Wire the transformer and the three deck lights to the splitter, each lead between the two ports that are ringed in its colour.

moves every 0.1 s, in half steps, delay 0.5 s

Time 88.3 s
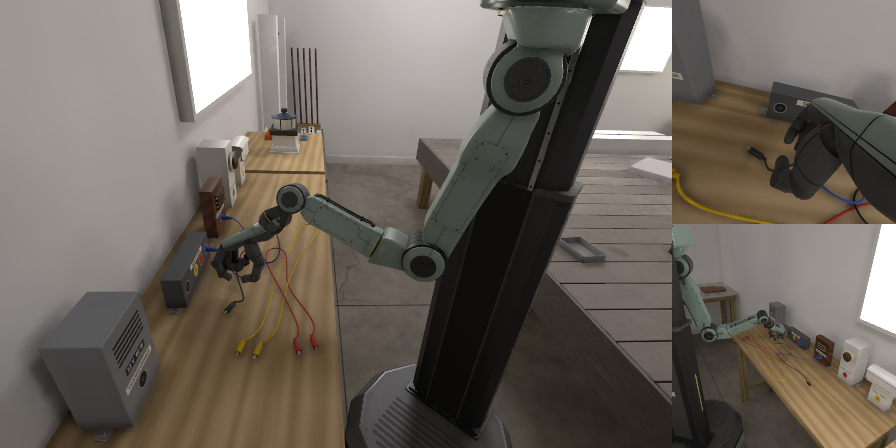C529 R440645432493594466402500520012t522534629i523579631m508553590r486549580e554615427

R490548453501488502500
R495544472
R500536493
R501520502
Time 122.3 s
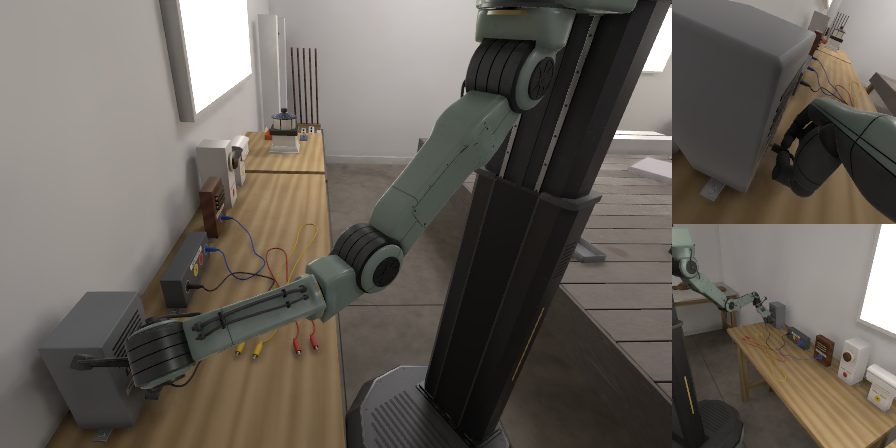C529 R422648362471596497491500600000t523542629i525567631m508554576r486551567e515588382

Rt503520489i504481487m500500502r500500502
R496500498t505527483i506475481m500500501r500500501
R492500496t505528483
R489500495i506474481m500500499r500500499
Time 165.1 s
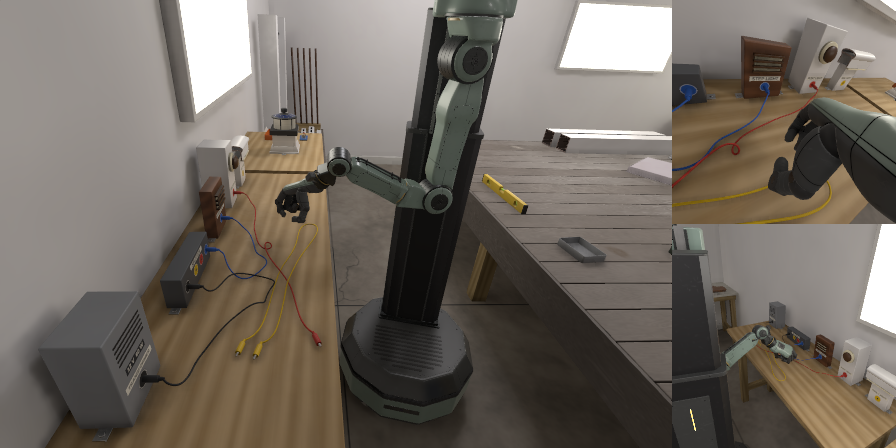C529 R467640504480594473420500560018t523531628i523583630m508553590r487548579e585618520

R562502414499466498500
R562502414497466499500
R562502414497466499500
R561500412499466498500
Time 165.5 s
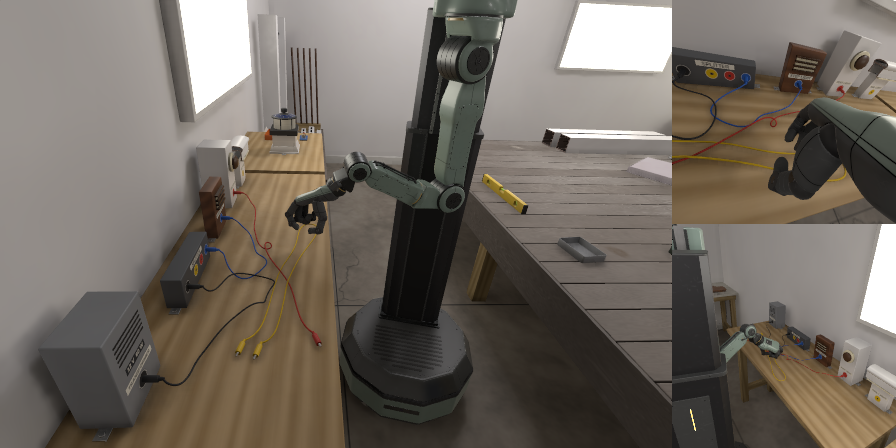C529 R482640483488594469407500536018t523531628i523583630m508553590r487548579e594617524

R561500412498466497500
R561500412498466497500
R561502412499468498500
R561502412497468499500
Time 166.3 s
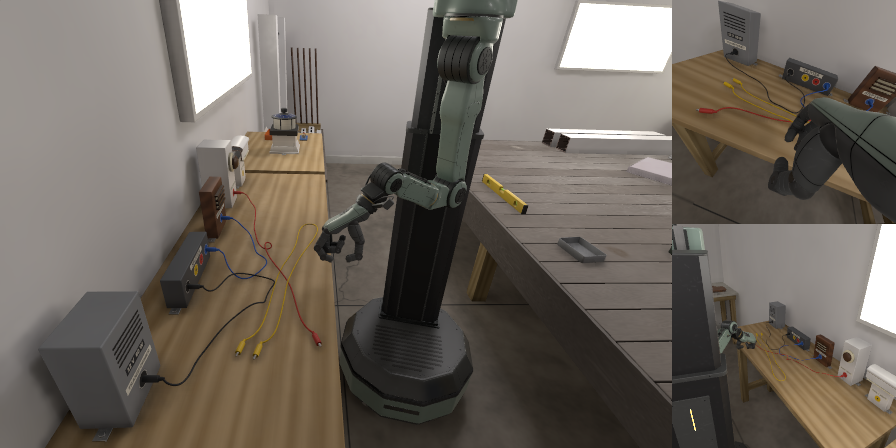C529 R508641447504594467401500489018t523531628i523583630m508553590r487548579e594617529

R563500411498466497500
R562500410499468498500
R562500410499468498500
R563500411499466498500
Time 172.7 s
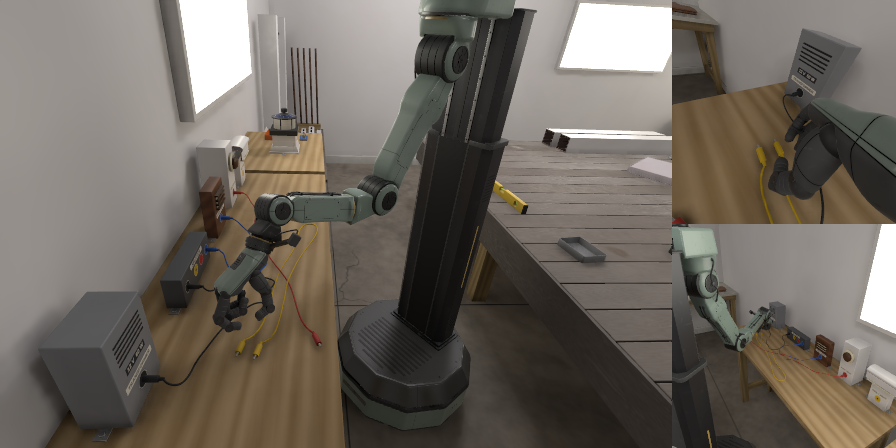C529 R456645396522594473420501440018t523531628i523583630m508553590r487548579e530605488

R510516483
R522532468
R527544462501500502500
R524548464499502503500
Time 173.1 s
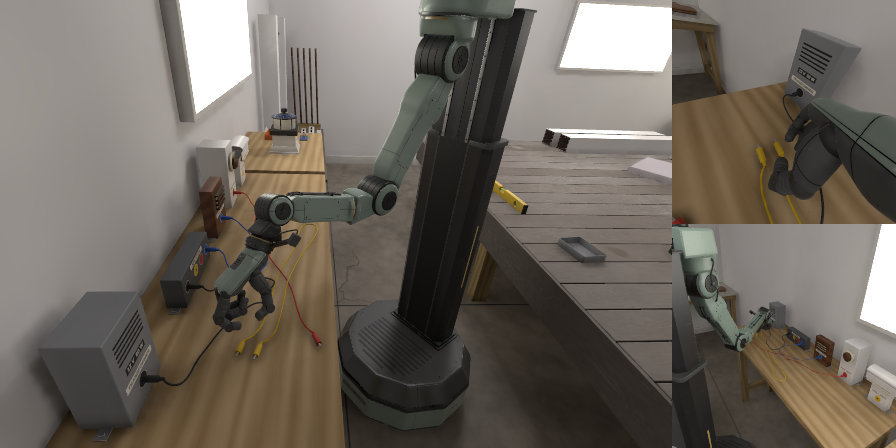C529 R456645396522594473420501440018t523531628i523583630m508553590r487548579e530605488

R514544478
R504534495
R500518500
hold
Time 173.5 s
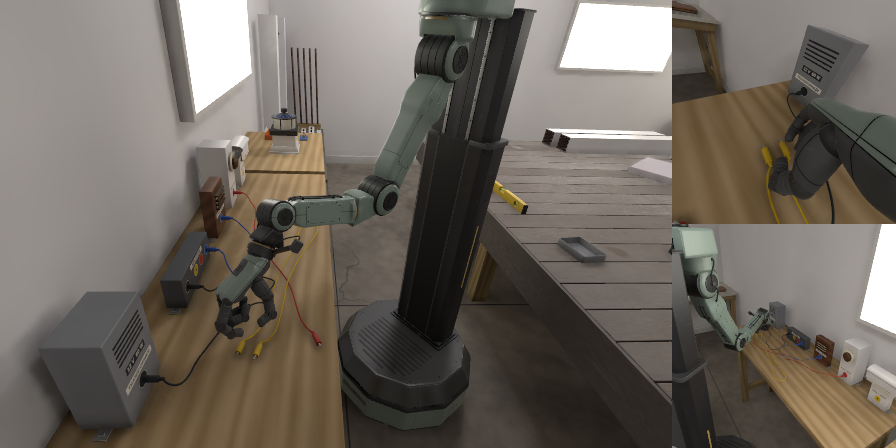C529 R459650391522594473420501440018t523531628i523583630m508553590r487548579e532605486

hold
Rm499499500
R501504502
hold
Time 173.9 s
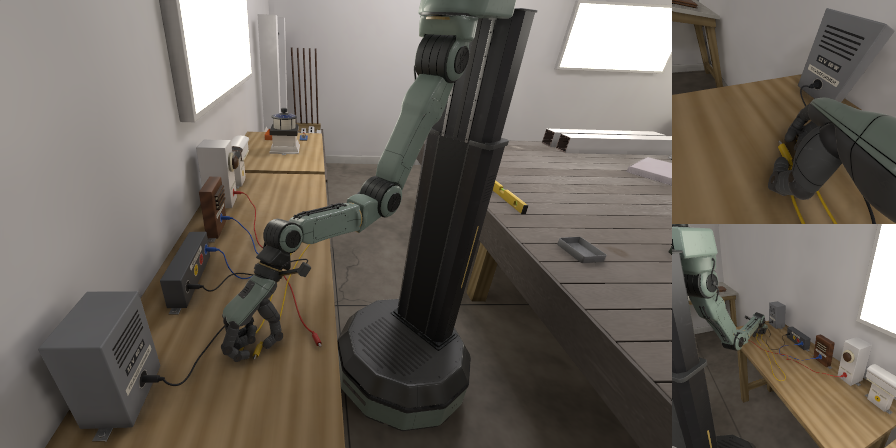C529 R461658387520594472420500440018t523531628i523583630m508553589r487548579e533605485

Rt499499501
hold
hold
hold
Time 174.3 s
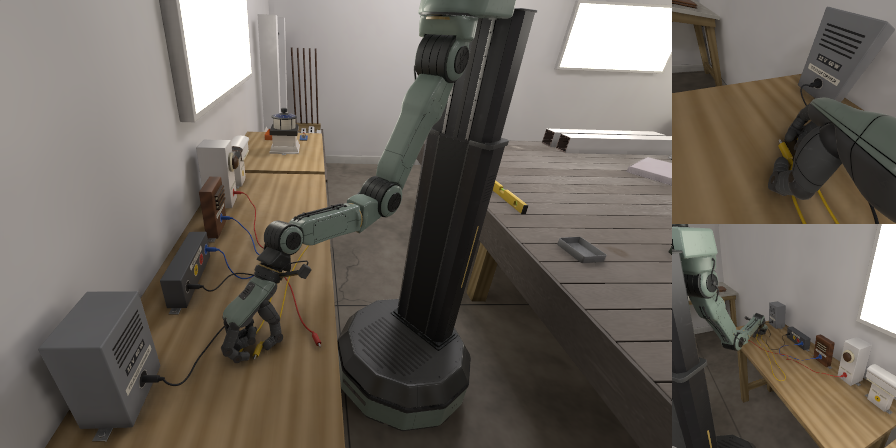C529 R461658387520594472420500441017t523531628i523583630m508552589r487548579e533605485

Rm501501500
Rt499498501
Rt499499501
Rt500503501i500497501
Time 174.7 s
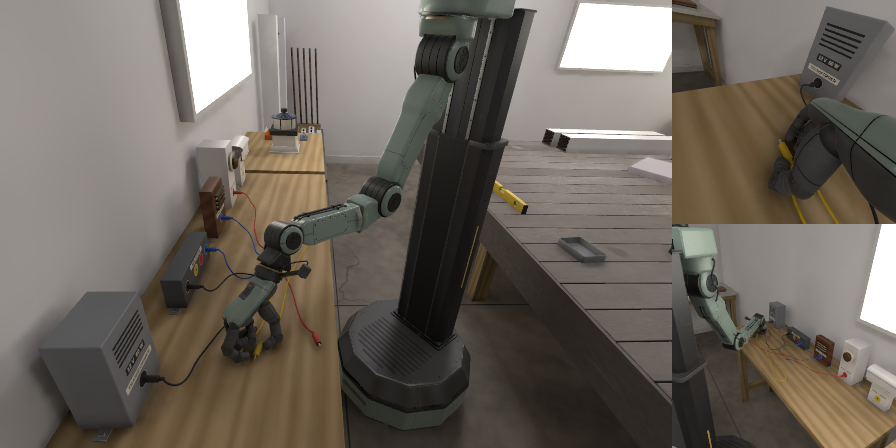C529 R461658387520594472420500441017t523531628i523583630m507552589r487548579e533605485

Rt500504500i500496500
Ri500496500
Rt499503500i500495500
Ri500495500
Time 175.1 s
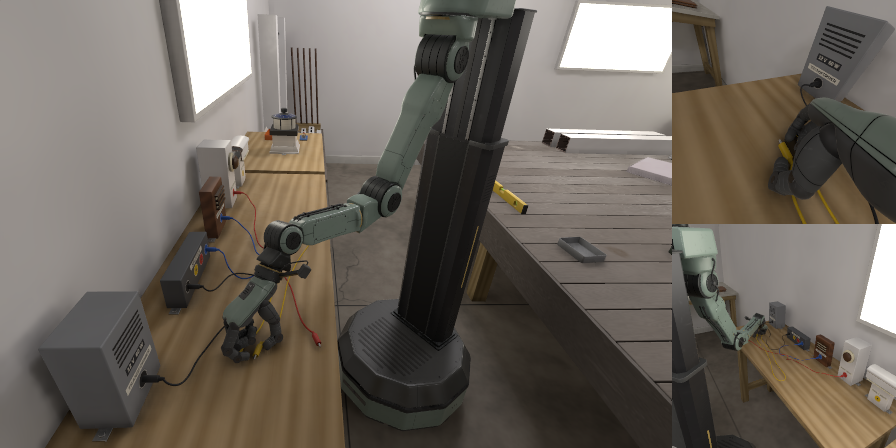C529 R461658387520594472420500441018t523531629i523583630m508553589r487548579e533605485

Rt499502500
Rt500502500i501495500
Rt500503500i501495500
Rt500503500
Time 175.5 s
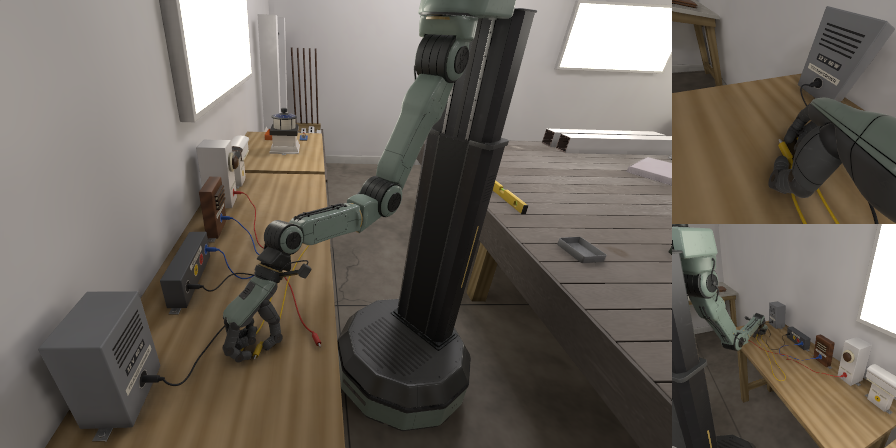C529 R461658387520594472420500441013t523534629i523579630m508553589r487548579e533605485

Rt499503500i500495500
Rt500499500i499500500
Rt500502499i501497498m500500499r500500499
Rt500505498i501495497m500500496r500500497
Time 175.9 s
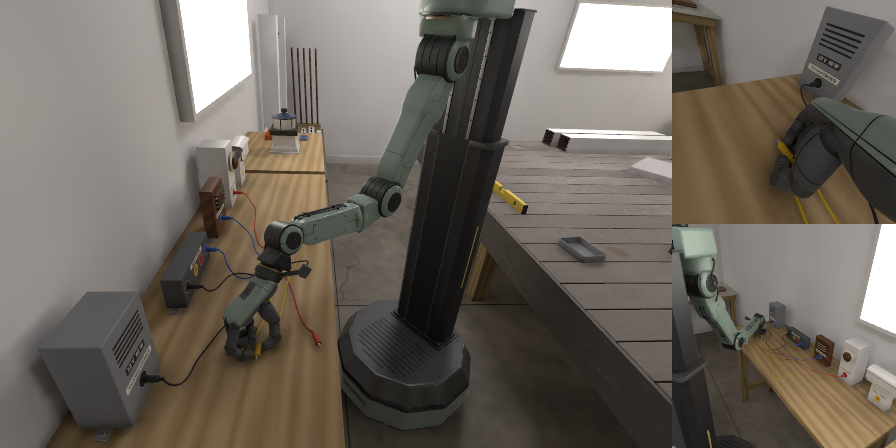C529 R461658387520594472420500441007t523536629i524572631m508553589r487548579e533605485

Rt500507497i501493496r500500496
Rm500500496
Rt501507498i501493498m500500496r500500497
Rr500500497
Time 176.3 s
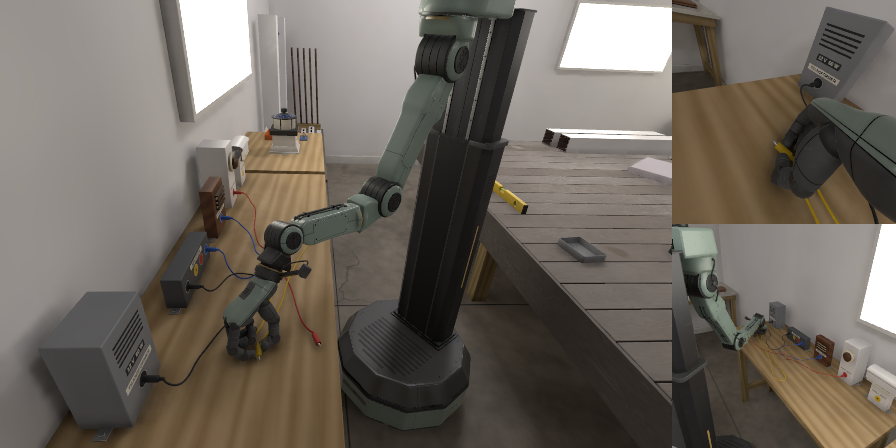C529 R461658387520594472420500441005t523538628i524570631m508553589r487548579e533605485

Rt501507498m500500496r500500497
Rt501508498i501493497m500500496r500501497
Rr500501497
Rm500500497r500501497
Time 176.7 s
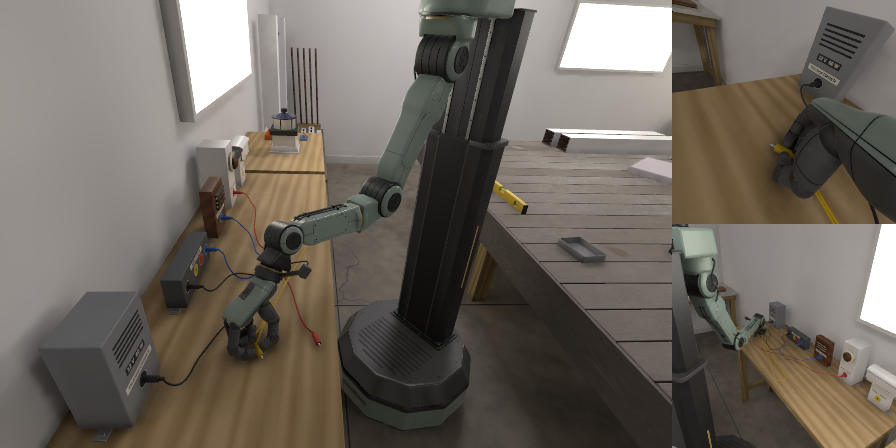C529 R461658387520594472420499441000t522541627i525567629m508553585r487548575e533605485

Rm500500497r500501497
hold
hold
Rm500501499r500502499
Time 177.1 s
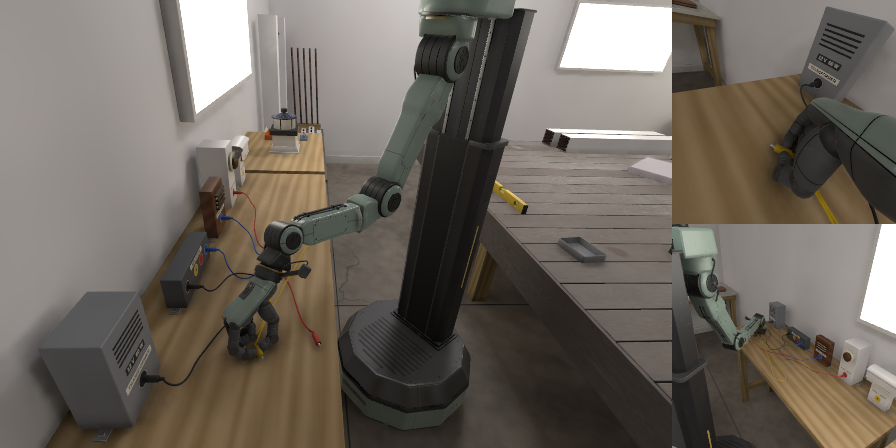C529 R461658387520594472420500441000t522541628i525567630m508553580r487549571e533605485

hold
hold
hold
hold
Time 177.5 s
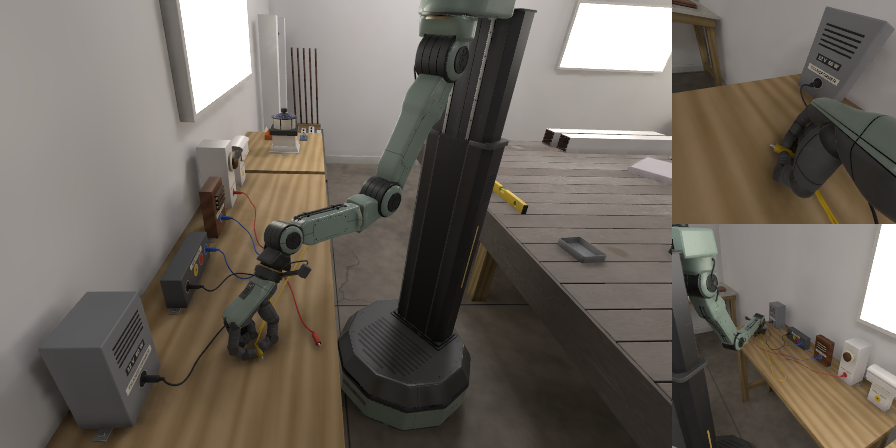C529 R461658387520594472420500441000t522542628i525567630m508553577r487550568e533605485

hold
R502494499
R502480499
R498460511500502500500t502506498i501493497
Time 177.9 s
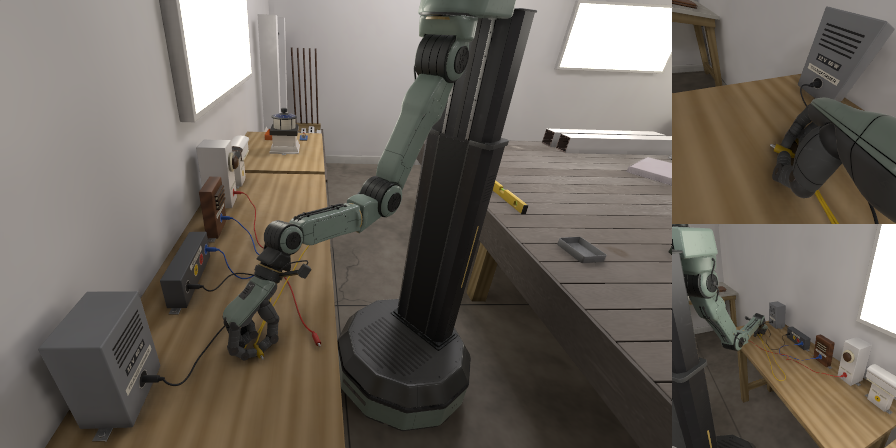C529 R461658387520594472420500441000t522542628i525567630m508554576r487552568e533605485

R494446531500508500500t502503499i501496498m500500499
R491444557500514500500
R485450581500520500500
R482464594502524499500t501505498i501495497
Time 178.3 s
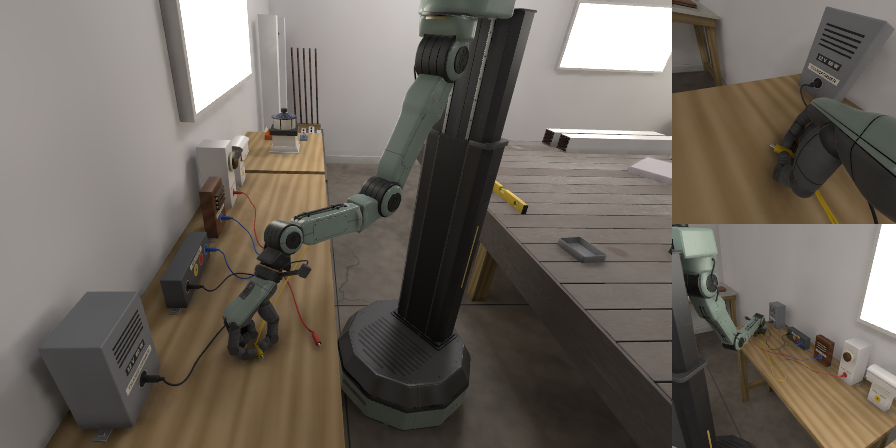C529 R461657387520594472420500441000t522542628i525567630m508554576r487552568e533605485

R480478603502526499500t501506497i501494496
R479488604502526499500t501507497i501493496
R480492606502526499500t501508497i501492496
R480496606500526500500t502508497
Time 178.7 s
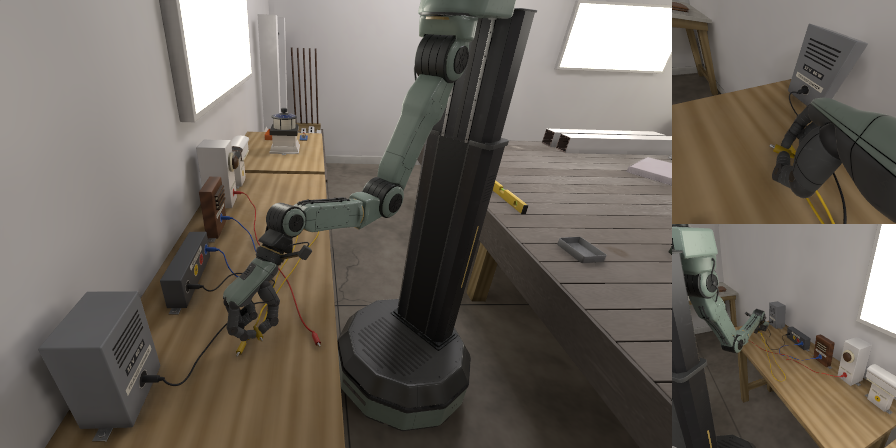C529 R460646396517594471415499447000t523541628i525567631m508554575r487552568e537609491

R480500606500528500500t502509497i502491496
R480500606502528499500
R480500606502528499500
R479502604502528499500
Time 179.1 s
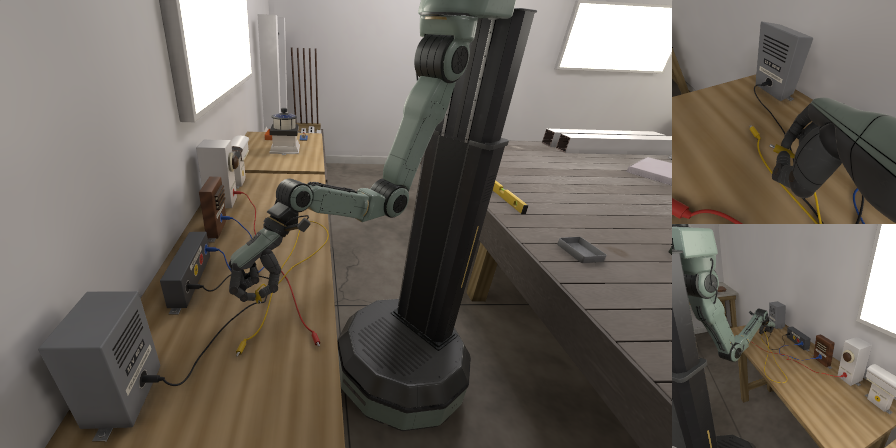C529 R455641421511594468406500467000t522541628i525566630m508554575r487552568e543613502

R479502604502526499500
R480502606501526502500
R480502606501528502500
R482500604502528499500
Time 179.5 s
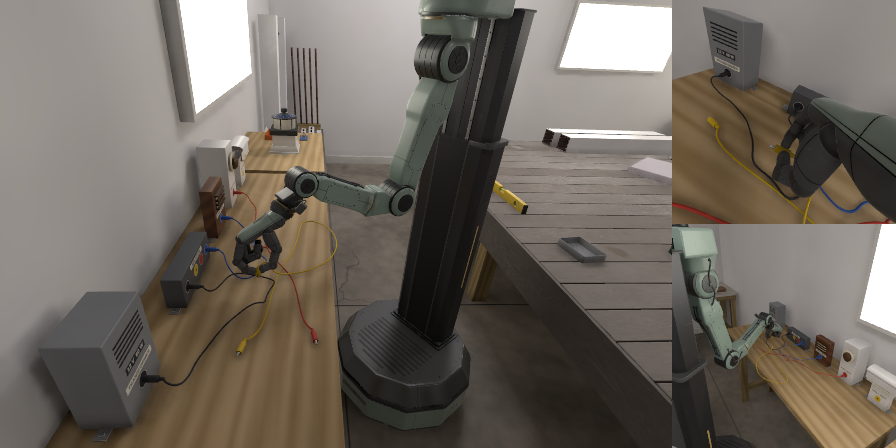C529 R451640441505594466401500485000t523542628i525566631m508554575r487552568e550616510

R479500604502528499500
R479502604503528501500
R480502603503528501500
R480500603502528499500
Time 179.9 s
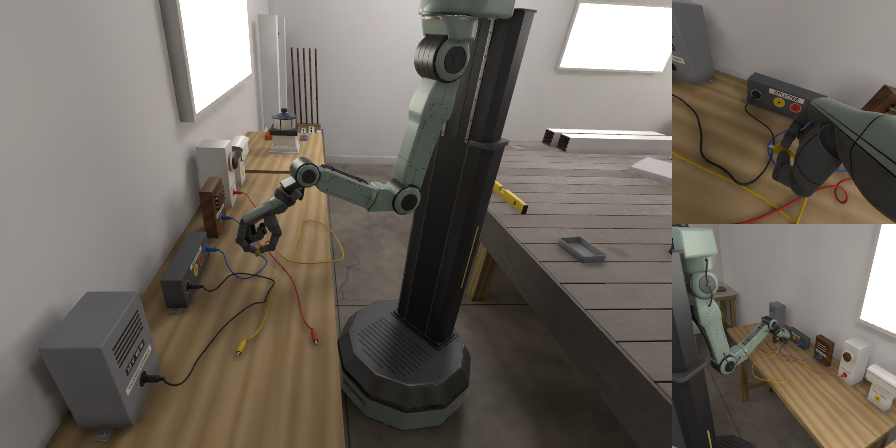C529 R447641464498594465400500505000t523542629i526566631m508554575r487552568e556617515

R480500606502528499500
R479500604501528502500
R479500604501528502500
R480500603502526499500
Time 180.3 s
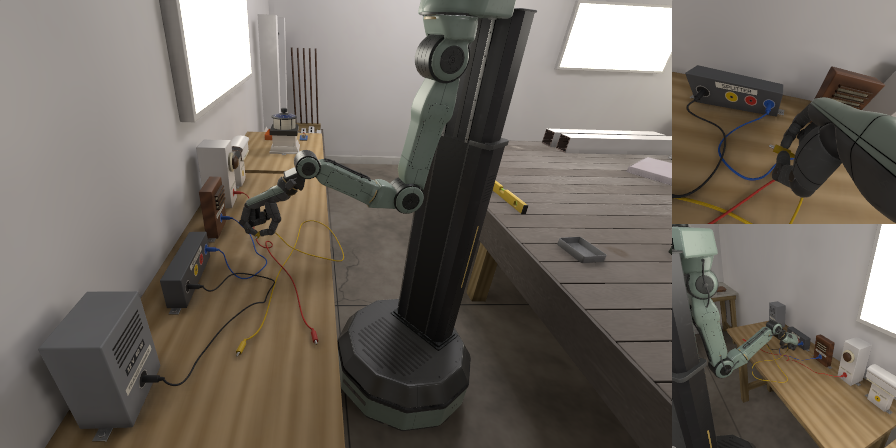C529 R442641490490594467404500529000t523542629i526566631m508554575r487552568e558617518

R480500603502526499500
R479502604503528501500
R480502603503528501500
R486500575503520501500
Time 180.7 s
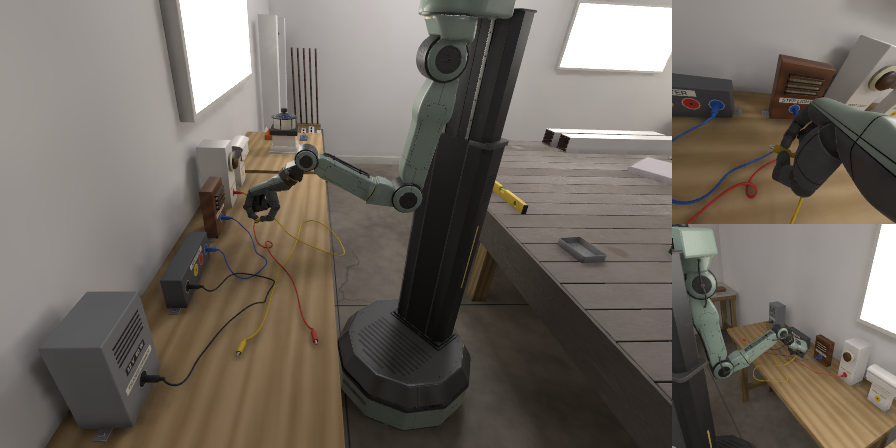C529 R438641510484594469411500546000t523542629i526566631m508554575r487552568e557617520

R494500533503510501500
hold
Rt502506497i500494496
Rt502503498i500496497
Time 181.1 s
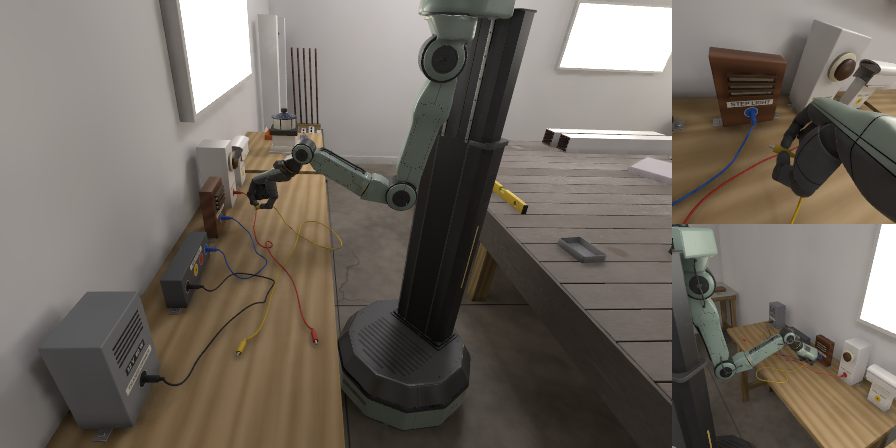C529 R434641533479594473422500562000t523542629i526566631m508554575r487552568e552617522

Rm500500501
R497500507500502500500i501496498
R490500543500512500500
R484498583500522500500
